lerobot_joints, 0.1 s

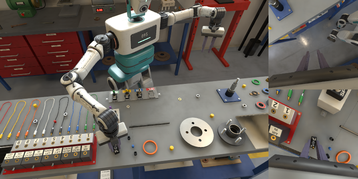R joints 75 62 -70 73 81 -95 24, 504 -482 25, -1 0 -100, 26 97 -1, 25. L joints 91 82 -72 115 -81 108 -18, 360 400 142, 0 0 -100, -79 -61 0, 34. Torso joints 353. Base. Camera 839 -594 797, -55 40 -73, 61 79 -3
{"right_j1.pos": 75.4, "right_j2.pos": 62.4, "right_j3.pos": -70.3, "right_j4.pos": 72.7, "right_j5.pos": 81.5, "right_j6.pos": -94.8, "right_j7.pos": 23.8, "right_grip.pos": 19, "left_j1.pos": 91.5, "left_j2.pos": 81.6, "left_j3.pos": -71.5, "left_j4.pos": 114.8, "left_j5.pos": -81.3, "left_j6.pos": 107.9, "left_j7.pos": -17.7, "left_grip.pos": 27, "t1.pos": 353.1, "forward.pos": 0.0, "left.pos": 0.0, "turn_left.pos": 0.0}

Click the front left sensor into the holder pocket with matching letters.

{"right_j1.pos": 77.5, "right_j2.pos": 63.2, "right_j3.pos": -68.9, "right_j4.pos": 76.4, "right_j5.pos": 82.0, "right_j6.pos": -98.2, "right_j7.pos": 27.7, "right_grip.pos": 0, "left_j1.pos": 91.5, "left_j2.pos": 81.6, "left_j3.pos": -71.5, "left_j4.pos": 114.8, "left_j5.pos": -81.3, "left_j6.pos": 107.9, "left_j7.pos": -17.7, "left_grip.pos": 27, "t1.pos": 353.2, "forward.pos": 0.0, "left.pos": 0.0, "turn_left.pos": 0.0}
